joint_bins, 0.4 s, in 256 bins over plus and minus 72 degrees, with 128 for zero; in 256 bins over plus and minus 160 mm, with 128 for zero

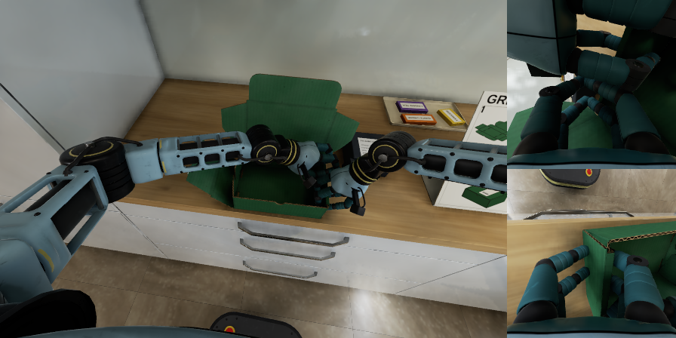R joints 98 45 -121 103 -74 47 135, 451 -116 35, -2 37 -93, -5 93 37, 6, tips 18 -10 127, 19 12 130, -19 13 129, -19 -10 127. L joints 64 23 -85 87 -104 26 169, 527 -120 88, 30 -79 -53, -18 49 -85, 0, tips 18 -4 127, 19 -11 132, -19 -9 132, -19 0 129. Torso joints 772. Base. Head 10 53. Camera 123 13 564, 60 11 -80, 17 -98 0

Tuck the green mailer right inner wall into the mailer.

128 128 128 128 128 128 128 0 128 128 128 128 127 128 128 127 128 128 128 128 127 127 128 127 129 127 127 0 128 128 128 128 128 128 128 128 128 128 128 128 128 128 128 128 128 128
